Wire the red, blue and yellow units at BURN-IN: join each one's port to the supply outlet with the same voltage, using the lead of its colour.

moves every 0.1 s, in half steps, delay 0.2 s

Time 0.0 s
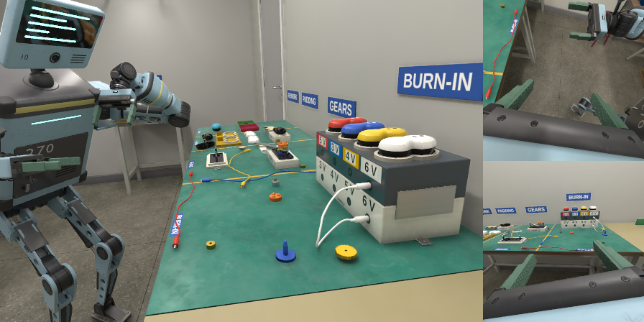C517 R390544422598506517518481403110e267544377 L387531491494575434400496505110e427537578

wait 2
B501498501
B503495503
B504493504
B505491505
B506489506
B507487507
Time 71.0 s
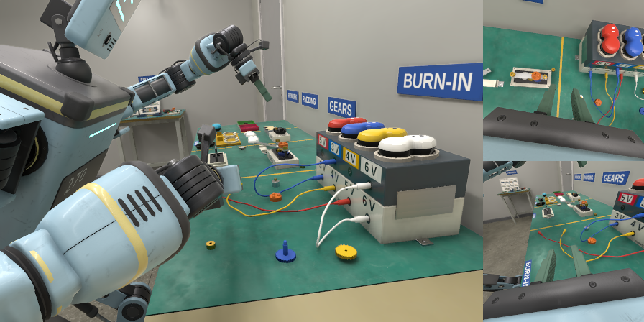C517 R486554398511537592599488493031e438534282 L519517487553585497494500400031e438498540

R509518569478516510500 L468468574
R508518571478516510500e580484564 L468470574501502498500
R509520576475518510500 L472470572
R510520582474522512500 L473474566
R512522586473524514500 L480480551
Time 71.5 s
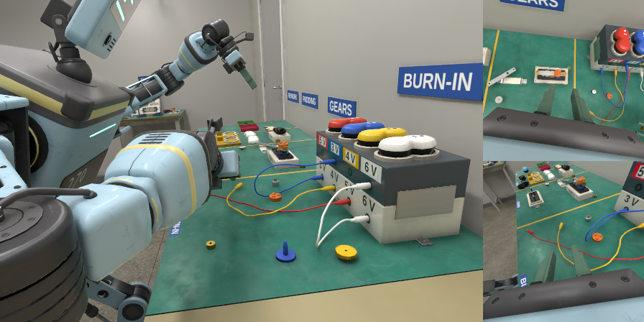C517 R488559418519558579598493482031e460530299 L509508507554584496493500400031e425500550

R512522586473522514500e576484620 L489486533
R511524585474522515500 L495494516
R508524581477520514500
R508530571481518512500
R510534560485514509500 L500500500
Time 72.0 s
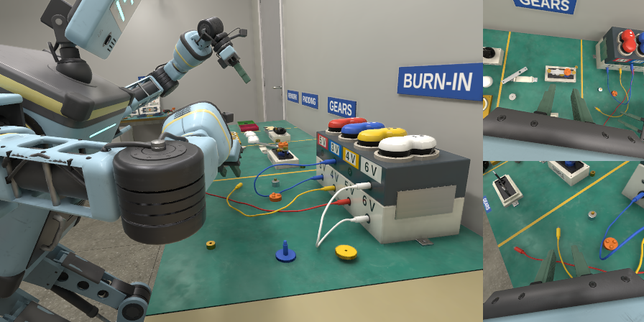C517 R490565442524578558593499463031e478528332 L506505515554584496493500400031e421500552

R507536545489510507500
R505536529
R507528516499502502500
R505518508
R500510504
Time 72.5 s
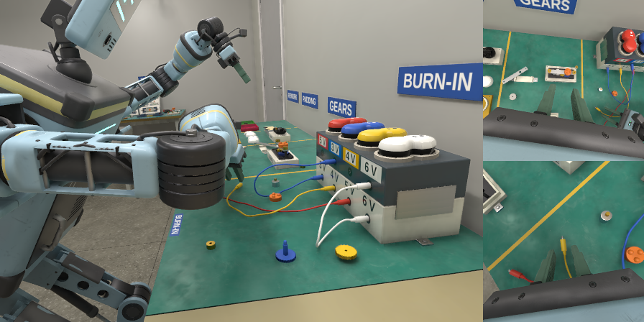C517 R492574453524584549589500455031e480530348 L506505515554584496493500400031e421500552

hold
R500502500
hold
R501500498
hold
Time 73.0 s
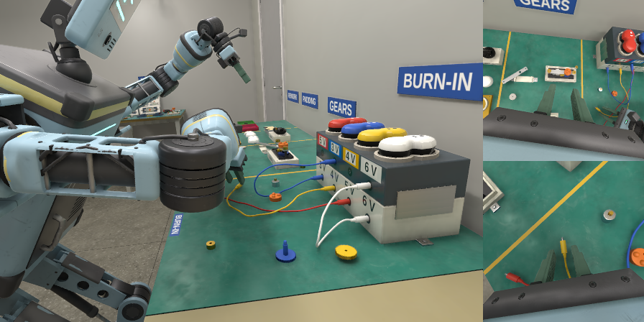C517 R492576453524584549589501455031e480531349 L506505515554584496493500400031e421500552

hold
L499500502
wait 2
R500500500500500500494
R501502503500502500500
R503504507498504499500
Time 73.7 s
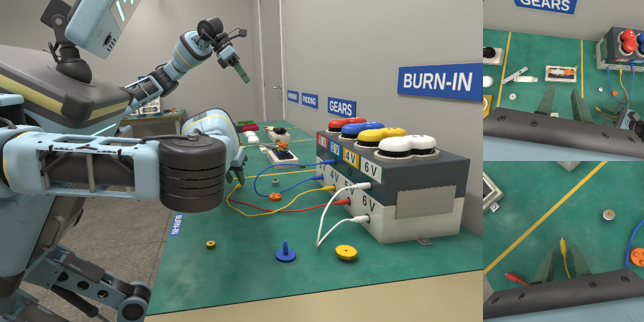C517 R492576453524584549589501455031e480531349 L506505516554584496493500400031e421500552

R504504509498504499500
R504504509500504500500
R505504508500506500500e501496510
R505504508500506500500e501494510
R503506507
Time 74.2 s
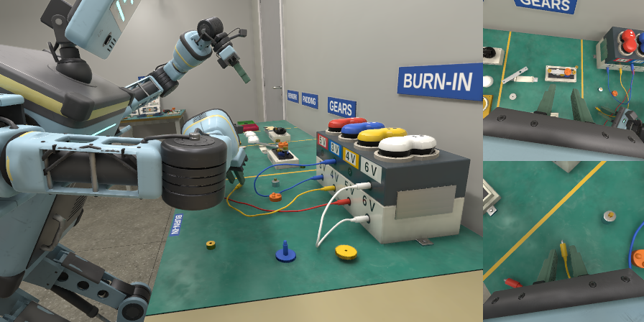C517 R493577455526584547587500451025e480531352 L506505516554584496493500400031e421500552

R501510503
R500510500
R498510499
R498510499
R500510500
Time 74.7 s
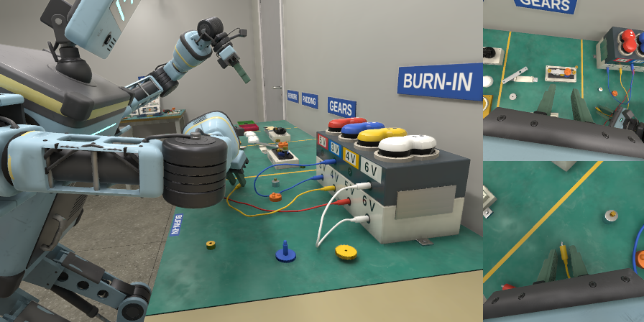C517 R493579456527584547587500450025e480532353 L506505516554584496493500400031e421500552

R500510500
R500510500
R500500500
hold
hold
hold
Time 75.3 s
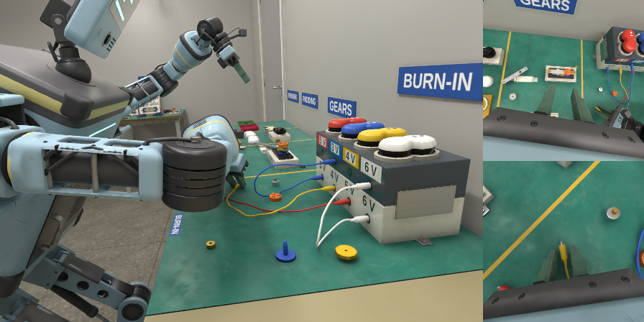C517 R493580456527584547587500450025e480533353 L506505516554584496493500400031e421500552

hold
hold
R500500500500500500475
hold
hold
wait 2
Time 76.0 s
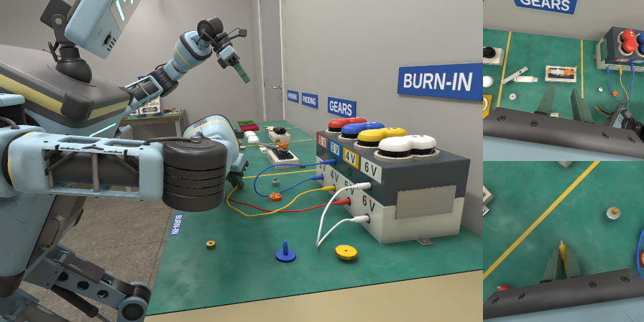C517 R493580456527584547587500450011e480533353 L506505516554584496493500400031e421500552

hold
R498494499
R498488496
R500474493500502500500
R505462489500504500500
R510444485500508500500
R514430481500512500500
R522418476501516498500
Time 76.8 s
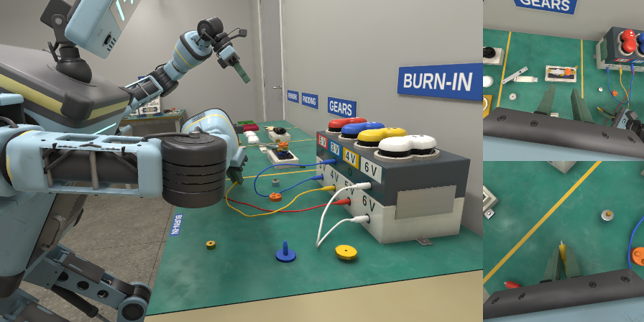C517 R494574454528584547586500448011e480529351 L506505516554584496493500400031e421500552

R530412471501518498500
R538414465500522500500e499444483
R546420460500526500500
R553434453501528498500
R558450444501530498500
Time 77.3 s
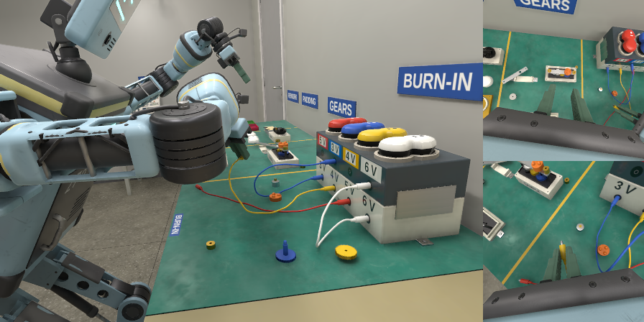C517 R502551446536583541575500434011e481515346 L506505516554584496493500400031e421500552

R565468434500534500500
R570482426500536500500
R571496420498536499500
R571504417498538499500
R570512419500538500500
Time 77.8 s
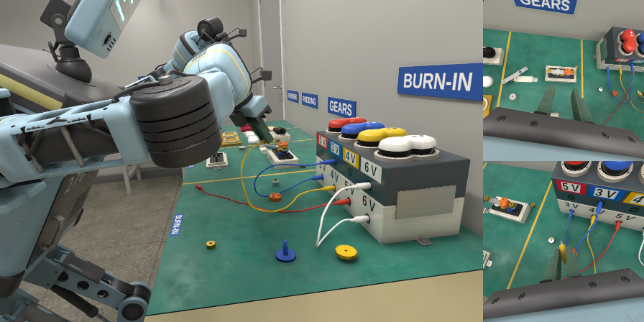C517 R519540429548583529551500414011e479511337 L506505516554584496493500400031e421500552

R569520420499536502500e495502478
R561528429499532502500
R552532443499528502500
R544538457499522502500
R536538468500516500500
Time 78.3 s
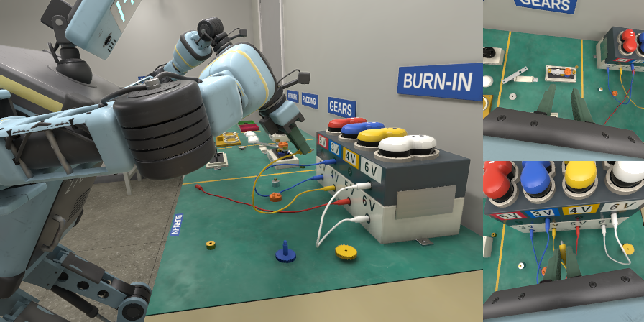C517 R538545408554584511520500402011e478514332 L506505516554584496493500400031e421500552

R528536482
R519530493500504500500
R510520499
R504512500
R502506501
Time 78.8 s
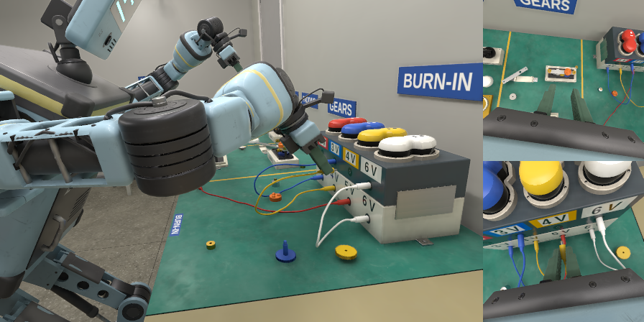C517 R546555402554584505509500400011e478518332 L506505516554584496493500400031e421500552

R502502501
hold
hold
hold
hold
hold
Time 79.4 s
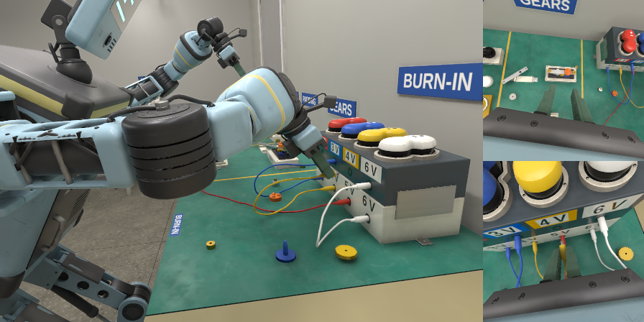C517 R546556402554584505509500400011e478518332 L506505516554584496493500400031e421500552

R502500501
R506500501
R509500501499500497500
R508500503
R508502503
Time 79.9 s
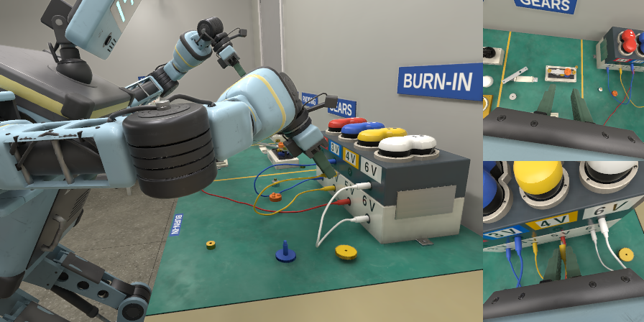C517 R548556402554584505509500400011e478518333 L506505516554584496493500400031e421500552

R511500502501502498500
R511500502
R509500501
R509500501
R510500504499500497500
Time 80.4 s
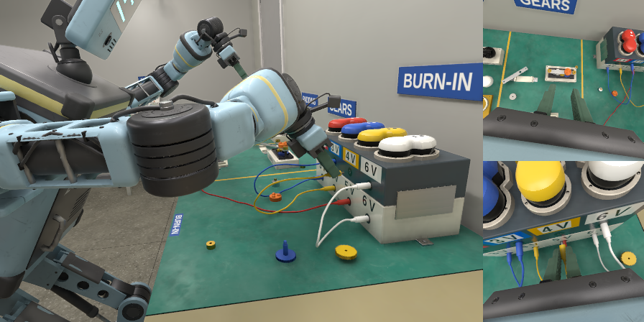C517 R550556403555583505509500400011e479519335 L506505516554584496493500400031e421500552

R510500504
R509500501
R510500499
R509500501
R509500501
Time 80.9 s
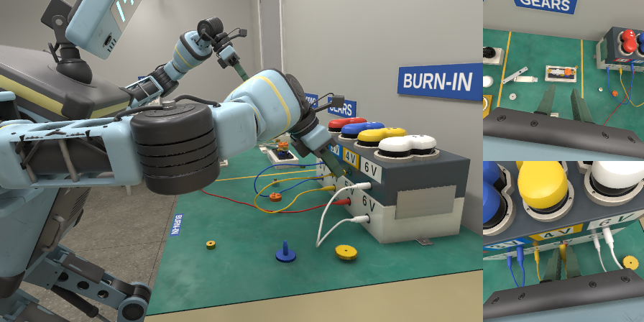C517 R553556403556582505509500400011e479519336 L506505516554584496493500400031e421500552

R509500501
R512500500
R513500501
R513500501
R514500500
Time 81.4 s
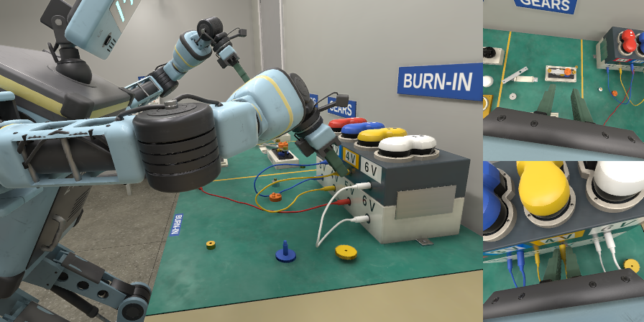C517 R555556404556583505509500400011e480519338 L506505516554584496493500400031e421500552

R514500500
R519500500
R522500499
R526500500
R531500500
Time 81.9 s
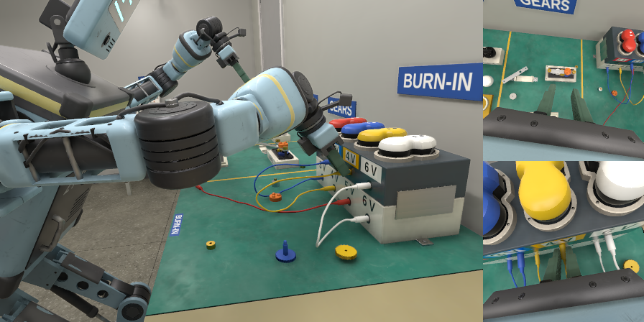C517 R555556404554584504509499400011e480519340 L505505515554584496493500400031e421500552

R504504500500500500500
hold
hold
hold
hold
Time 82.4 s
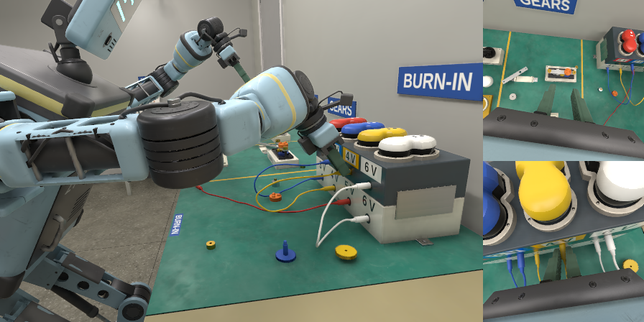C517 R555556404554584504509499400011e480518340 L506505516554584496493500400031e421500552

hold
R502504501
R497504501
hold
hold
hold
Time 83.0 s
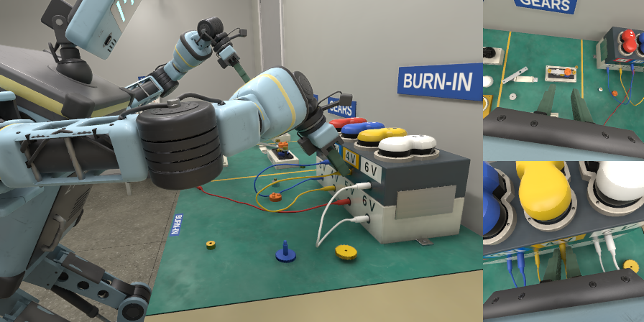C517 R555556404555584504509499400011e480519339 L506505516554584496493500400031e421500552

R497504501501500503515
hold
hold
hold
R498496499500500500505
R496492500
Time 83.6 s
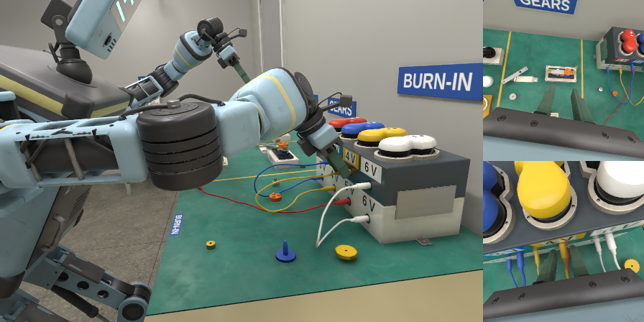C517 R555556404554584504509500400026e480519339 L506505516554584496493500400031e421500552

R491484499
R484476499500498500500
R476472504500494500500
R470470510499490502500
R468472518499484502500
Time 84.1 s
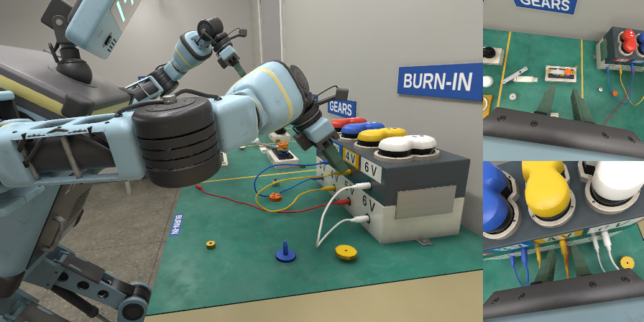C517 R551551404554584506511500401031e479517337 L506505516554584496493500400031e421500552

R464476524501476503500
R462482531501470503500
R461486537501466503500
R459488538500464504500
R459490538500464504500
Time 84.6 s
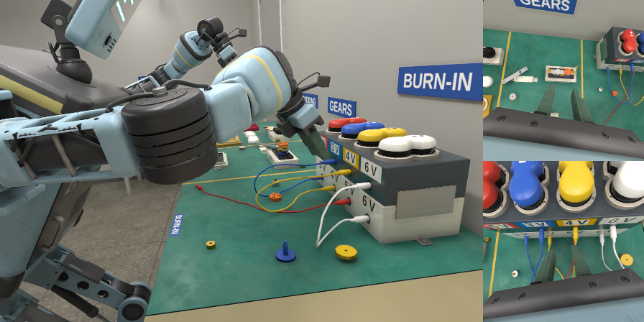C517 R541545411549585518534500406031e479514334 L506505515554584496493500400031e421500552

R458490540501462503500
R459490538501462503500
R458492537501464503500
R455494538499464502500
R452496536499464502500
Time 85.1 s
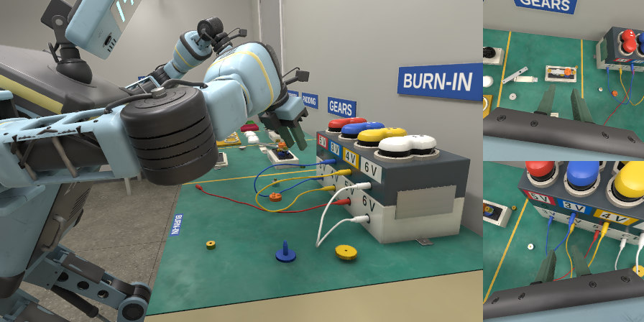C517 R529543421538587533565501424031e479515335 L506505516554584496493500400031e421500552

R450500535499464502500
R448504534502464501500
R447506533503464499500
R443510531502462501500e500504500
R441512529500462500500e501506503
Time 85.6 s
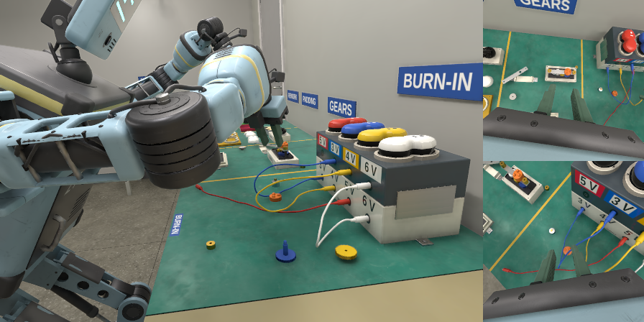C517 R515543431524587544587501450031e479517336 L506505516554584496493500400031e421500552

R438514532501464498500
R434522534503464499500
R427530534503464502500
R418538536503462502500
R413542538503462499500
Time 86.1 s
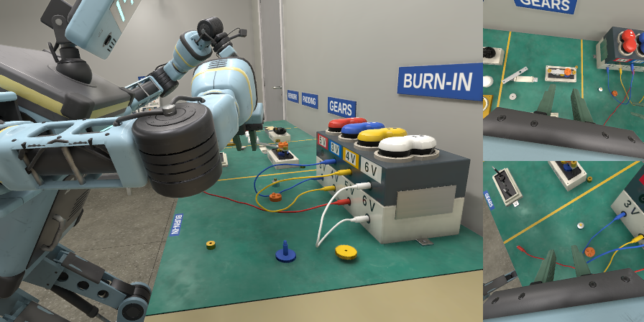C517 R497548440507586550599501483031e480521338 L506505516554584496493500400031e421500552

R410546538503464499500
R412548539504466500500
R416548537504466500500
R424550535502468501500
R438552532502476501500
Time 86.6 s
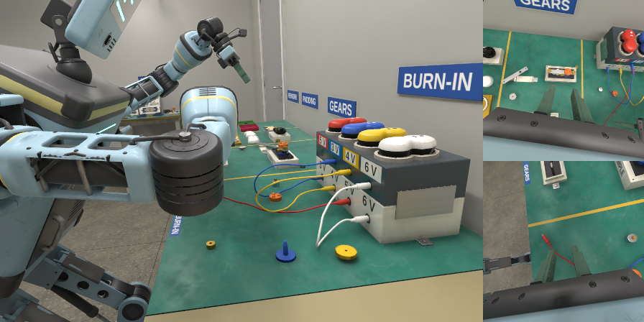C517 R473561450490584553598501518031e480531345 L506505516554584496493500400031e421500552

R454550525502484501500
R471542520502490501500e498520515
R487532513502494501500
R495522508
R498514503
